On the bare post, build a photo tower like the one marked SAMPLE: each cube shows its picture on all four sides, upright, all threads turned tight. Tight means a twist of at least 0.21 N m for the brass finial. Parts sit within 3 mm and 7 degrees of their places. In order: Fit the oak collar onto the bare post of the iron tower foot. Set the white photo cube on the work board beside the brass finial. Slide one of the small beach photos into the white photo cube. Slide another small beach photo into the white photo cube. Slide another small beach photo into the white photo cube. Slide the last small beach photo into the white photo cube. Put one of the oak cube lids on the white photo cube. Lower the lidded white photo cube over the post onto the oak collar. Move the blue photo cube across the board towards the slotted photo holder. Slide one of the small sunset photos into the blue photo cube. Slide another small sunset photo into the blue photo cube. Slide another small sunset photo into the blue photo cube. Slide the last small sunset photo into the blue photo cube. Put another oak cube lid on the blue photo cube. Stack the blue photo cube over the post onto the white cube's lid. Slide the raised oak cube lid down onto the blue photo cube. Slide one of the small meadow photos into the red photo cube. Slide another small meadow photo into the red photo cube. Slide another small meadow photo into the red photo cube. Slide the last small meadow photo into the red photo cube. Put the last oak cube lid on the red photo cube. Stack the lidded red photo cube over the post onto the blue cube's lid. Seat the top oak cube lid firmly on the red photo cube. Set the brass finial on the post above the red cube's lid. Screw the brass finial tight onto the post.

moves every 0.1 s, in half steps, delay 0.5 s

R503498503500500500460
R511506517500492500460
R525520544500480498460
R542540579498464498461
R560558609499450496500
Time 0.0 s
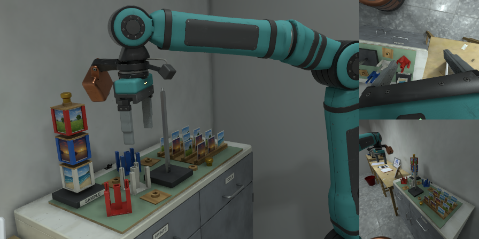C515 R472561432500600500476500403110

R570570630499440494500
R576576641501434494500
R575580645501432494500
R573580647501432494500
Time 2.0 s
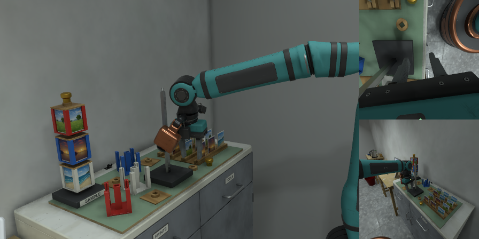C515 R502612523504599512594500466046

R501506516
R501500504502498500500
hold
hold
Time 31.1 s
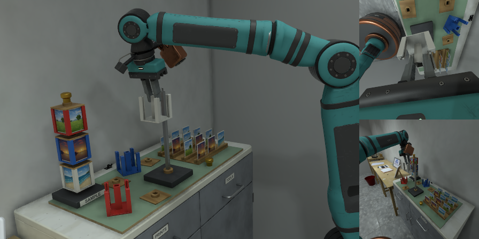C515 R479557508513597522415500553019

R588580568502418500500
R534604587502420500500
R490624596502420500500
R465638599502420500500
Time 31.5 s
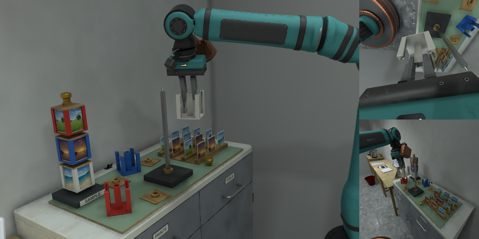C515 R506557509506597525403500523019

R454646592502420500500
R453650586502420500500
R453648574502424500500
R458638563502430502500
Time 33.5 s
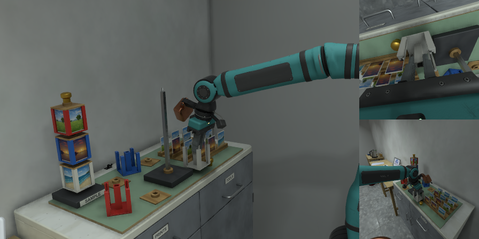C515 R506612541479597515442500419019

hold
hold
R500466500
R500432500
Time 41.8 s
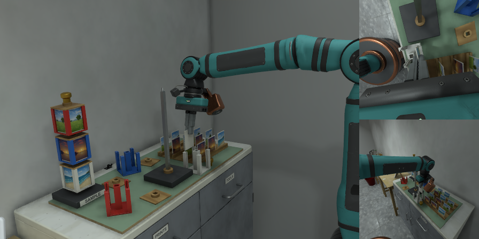C515 R500597545485597479419500558001

hold
R500522498
R500546498
R500572498
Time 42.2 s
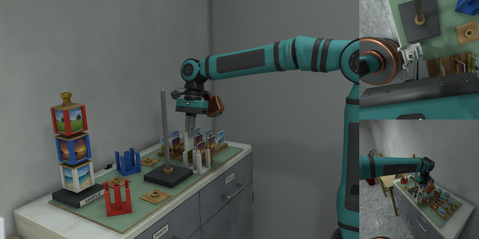C515 R500599545485597479419500558001

R502582498
R502576498
R502562498
R502540498
R502520498500500500512
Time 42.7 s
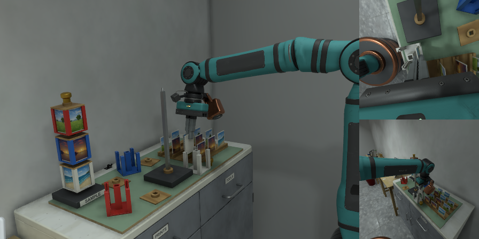C515 R500603545485597479419500558001

R502506498
hold
hold
hold
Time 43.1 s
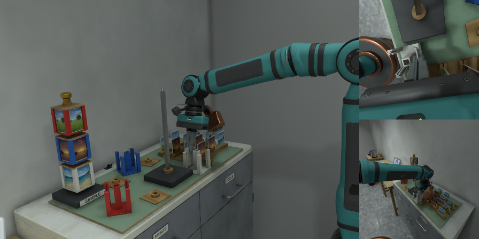C515 R500615545485597479419500558001

hold
R502466498
R502432500
R502400502
R501388513502500500507
R500410539505500497500
R499444571509500494500
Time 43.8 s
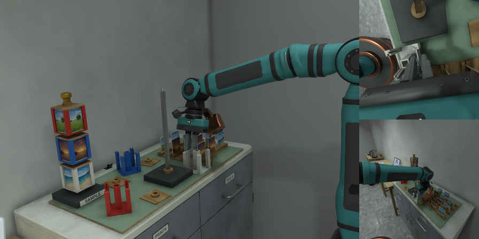C515 R500616545485597479419500558013

R496484612514500491500
R494514642517500487500
R494530662519500486500
R495538669520500484500
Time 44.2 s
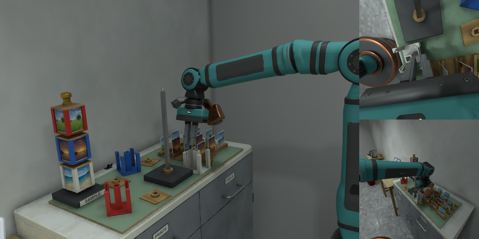C515 R500605546485597479419500558019

R496538661521500486500
R497534647519500488500
R499528618517500489500
R499520590512502492500
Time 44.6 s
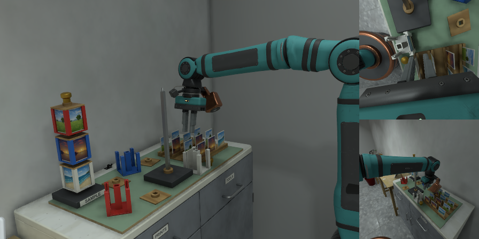C515 R500599559489598485419500558020

R500512555509502494500
hold
R502500511504500499500
hold
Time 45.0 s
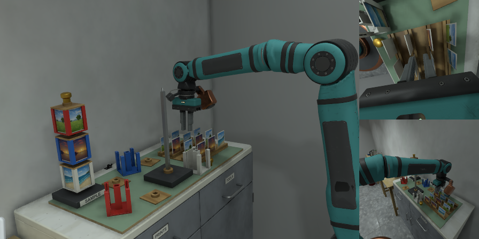C515 R498605584496600494418500558020

hold
hold
R501516496
R503534497
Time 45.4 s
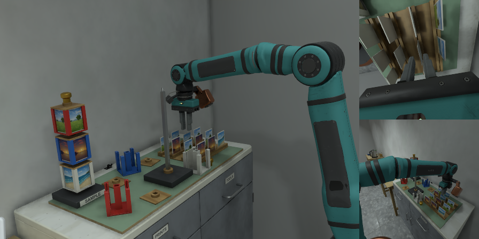C515 R498608595500600499419500558020

R503546497
R502544498
R502530498
R500516498
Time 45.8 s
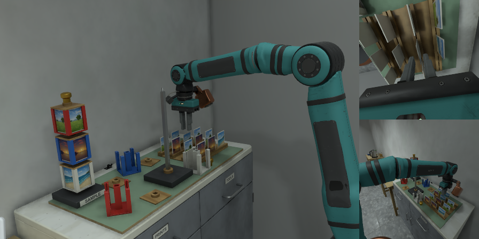C515 R498608596500600500419500558020

hold
R501500496500500500480
hold
hold
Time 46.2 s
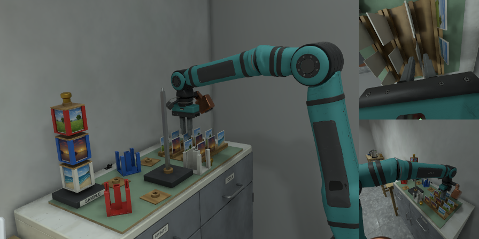C515 R498615596500600500419500558020

hold
hold
hold
R502460498
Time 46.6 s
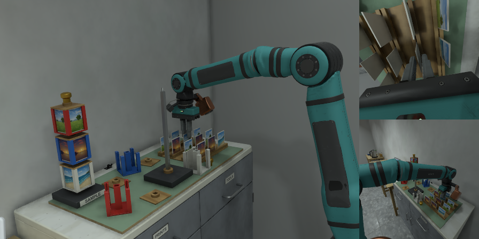C515 R498616596500600500419500558004

R504420493
R508380471
R515366442
R525388395
R535422356
R541458327
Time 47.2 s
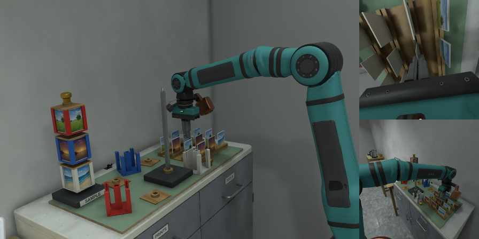C515 R498616595500600500419500558001

R544480313
R545492309
R544496313
R542500331
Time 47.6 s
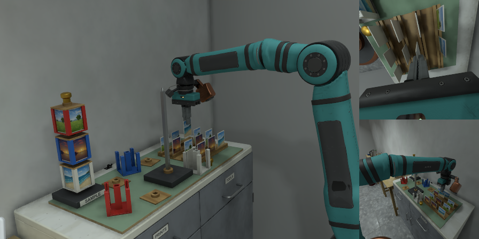C515 R500598589500600500419500558001

R535502358
R526514399
R515524438
R509524469
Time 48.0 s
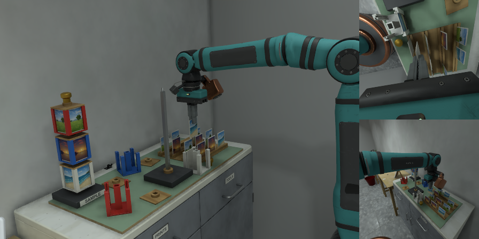C515 R506593563500600501419500558001

hold
hold
hold
hold
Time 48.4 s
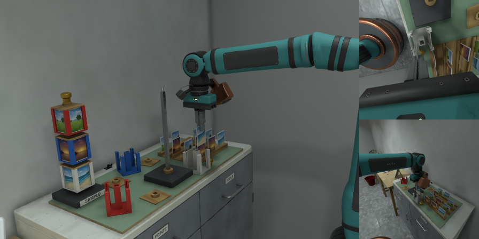C515 R512594540500600501419500558001

hold
hold
hold
R502498500
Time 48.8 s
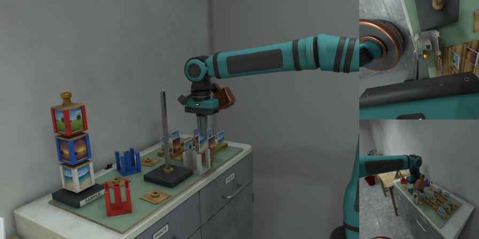C515 R512597537500600500419500558001

hold
hold
R500502500500498500500
R500504500
R500512498
R500516498
R502514498
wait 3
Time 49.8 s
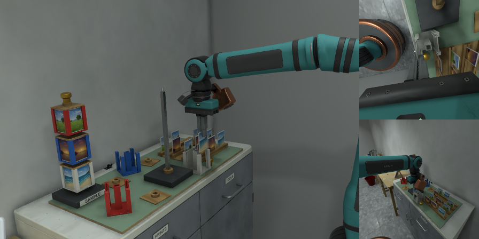C515 R512597537500600500418500558001

hold
R500522498
R500548498
R500574498
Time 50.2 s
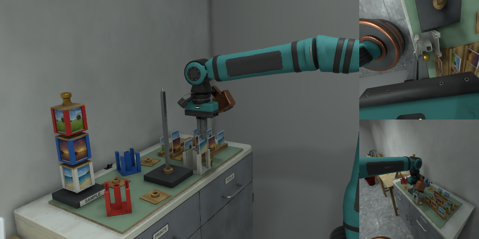C515 R512600537500600500418500558001

R502584500
R502576498
R502560498
R502538498
R502520498500500500512
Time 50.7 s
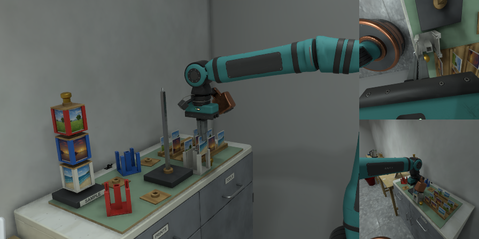C515 R512602537500600500418500558001

hold
hold
hold
hold
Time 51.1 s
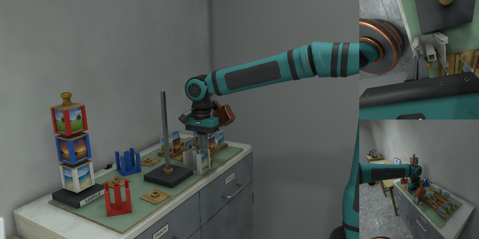C515 R512614537500600500418500558001

hold
R502466500
R502434500
R503400503
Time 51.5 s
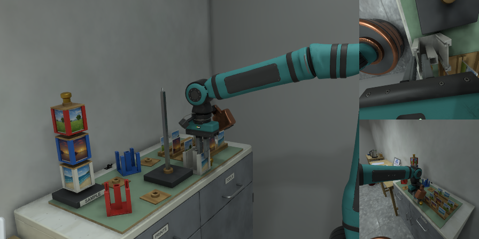C515 R512617537500600500418500558013

R506388509500500500507
R515408534
R525438563
R540478599
R551504625
R559522644500502500500
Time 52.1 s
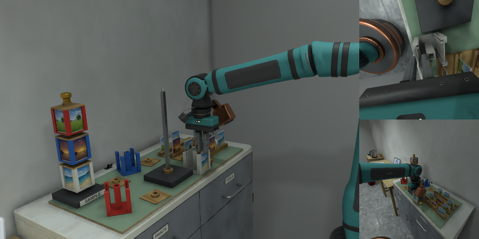C515 R512610537500600500418500558013

R563528653
R565532657502502500500
R563532657
R561532646
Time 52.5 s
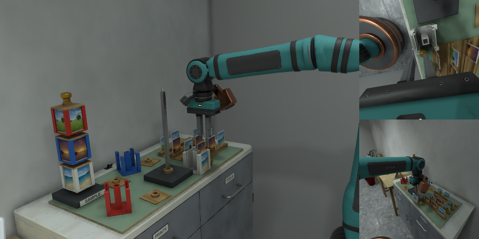C515 R515599544500600500418500558020

R553528632
R545522606
R534516579
R522510550
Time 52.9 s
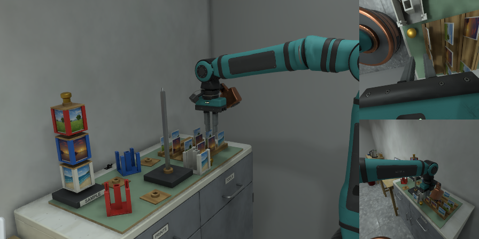C515 R523602566500600499419501558020

R511504525502502500500
R506500509
hold
hold
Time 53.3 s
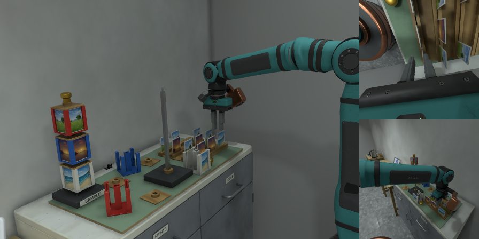C515 R531607587500600499419500558020

hold
hold
hold
R501496496
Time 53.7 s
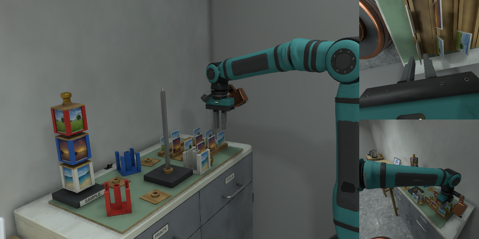C515 R534608593500600500419500559020

hold
hold
R501516496
R500534498
R500546498
R500544498
R500530498
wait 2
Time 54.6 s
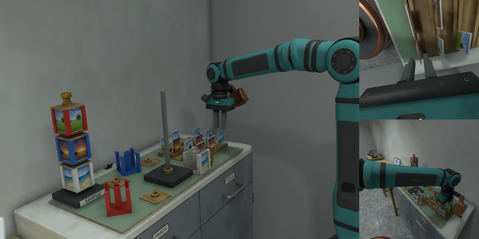C515 R534608593500600500419500559020

R503500497500498500480
hold
hold
hold
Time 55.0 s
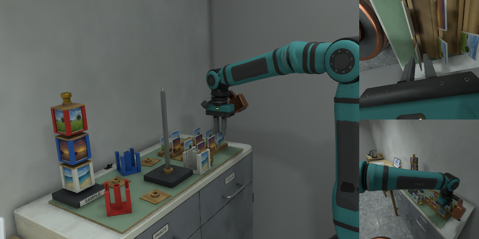C515 R534615593500600500419500559020

R500498498
hold
hold
R500464498
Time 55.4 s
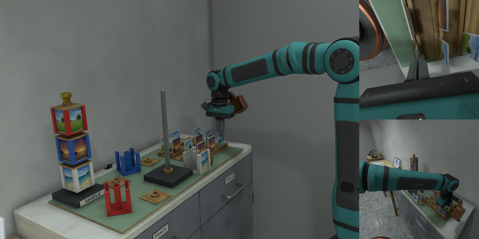C515 R534616593500600500419500559002

R501432494500498500500
R501408478500486500500
R497406454500468500500
R491426418500440500500
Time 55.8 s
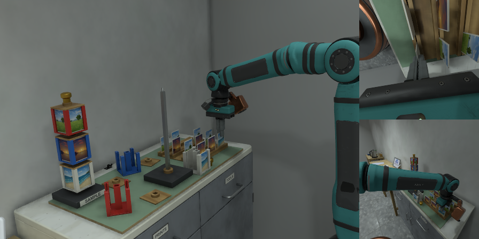C515 R534616593500600500419500558001

R484446386500416500500
R472462365500396500500
R461470359500384500500
R447474364500376500500
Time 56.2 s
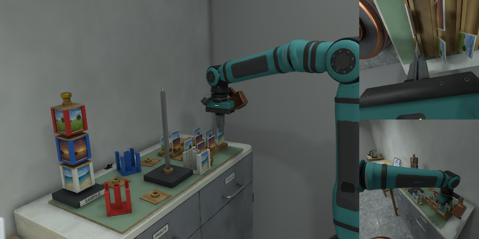C515 R534609593500600500418500557001

R435476372500374502500
R425476384500374502500
R420476395500380502500
R424480416498396500500
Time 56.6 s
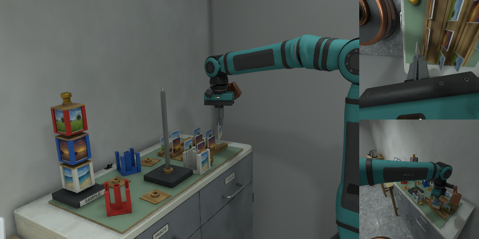C515 R531600579500600500403500525001

R434486435498416500500
R452502459498444502500
R471518475500466502500
R486520489
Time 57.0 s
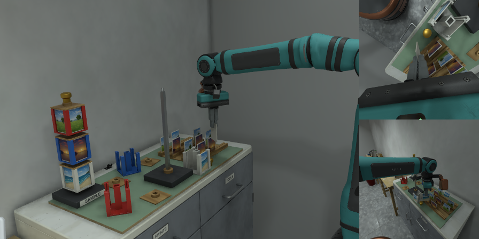C515 R523596560500600501408501461001

hold
hold
hold
hold
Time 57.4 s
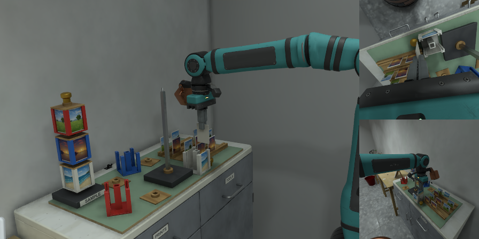C515 R512594548501600500437501422001

hold
hold
hold
R502498500
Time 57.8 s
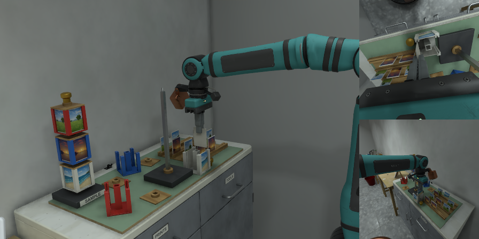C515 R510597547500600500443500418001

hold
hold
R502500498
R502502498
R502510498
R502514498
R502514498
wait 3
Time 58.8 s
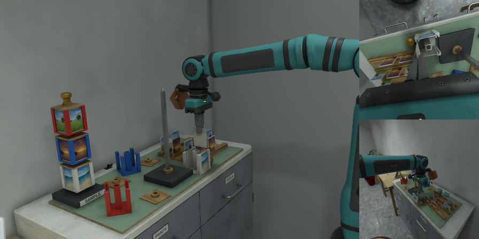C515 R510597547500600500442500418001

hold
R502522498
R502546498
R502572498
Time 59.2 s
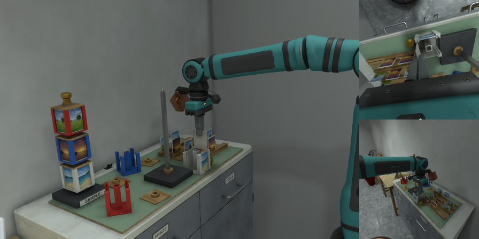C515 R511599547500600500442500418001

R500582498
R502576498
R500562498
R502540498
R502520498500500500512
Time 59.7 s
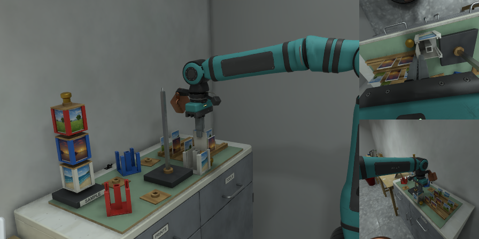C515 R511602547500600500442500418001

hold
hold
hold
hold
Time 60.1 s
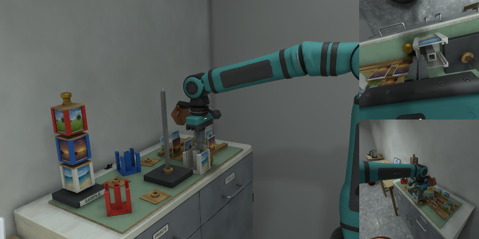C515 R511614547500600500443500418001

hold
R500462500
R500424500
R499386504500496500500
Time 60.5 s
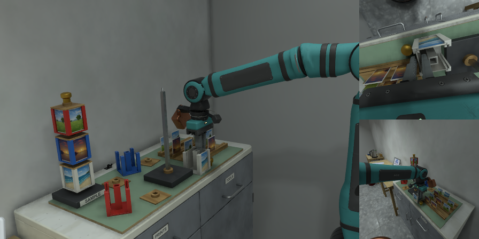C515 R511617547500600500443500418013

R497374512500490500507
R486400538500470500500
R473438568500446500500
R457482603500418500500
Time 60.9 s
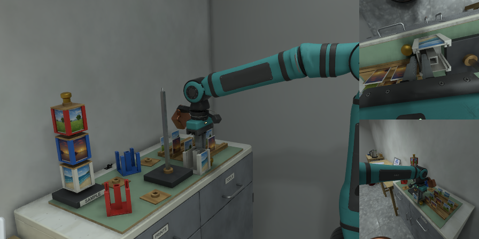C515 R511616547500600500443500418013

R446512629500400500500
R440528645500388500500
R439534651500382500500
R438536654500380500500
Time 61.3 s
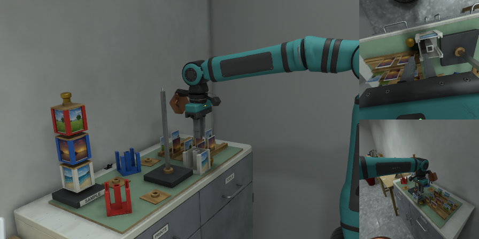C515 R510599549500600500446500416020

R439536653500380500500
R442536645502386500500
R447534634502396500500
R457526607502414500500
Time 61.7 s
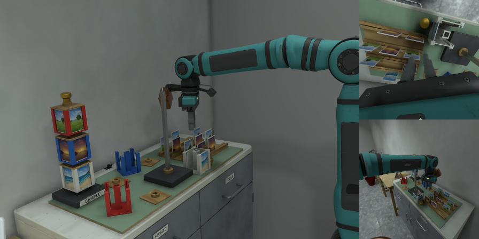C515 R502598565500600500489500401020

R468518581500434500500
R481510549500458500500
R491504525
hold
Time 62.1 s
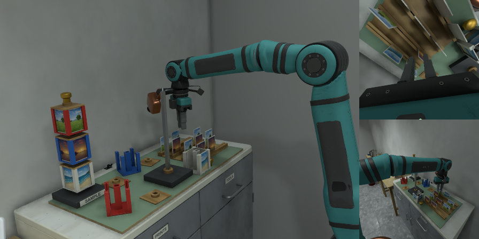C515 R493604589500600499548499412020

hold
hold
hold
R500516498
